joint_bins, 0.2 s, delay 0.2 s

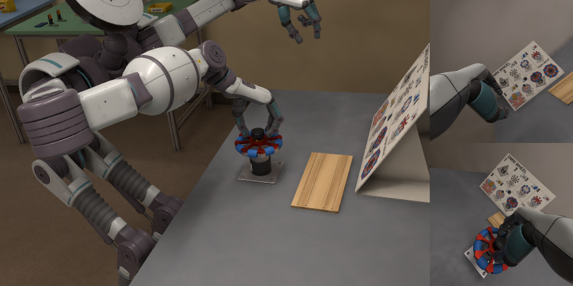R joints 147 40 -100 129 72 -66 65, 613 12 140, 0 -2 -100, 87 50 -1, 42, tips 22 26 153, 34 89 155, 10 89 154. L joints 150 79 -84 133 66 -79 55, 640 329 301, 32 6 -94, -95 0 -32, 22, tips 21 -29 153, 22 -87 155, 9 -55 92. Torso joints 285. Camera 1196 -1035 815, -49 71 -50, 85 50 -13

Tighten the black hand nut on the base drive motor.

118 131 136 115 168 139 46 89 128 128 128 128 128 128 128 128 128 128 128 128 128 128 128 128 48 128 128 128 128 128 128 128 128 128 128
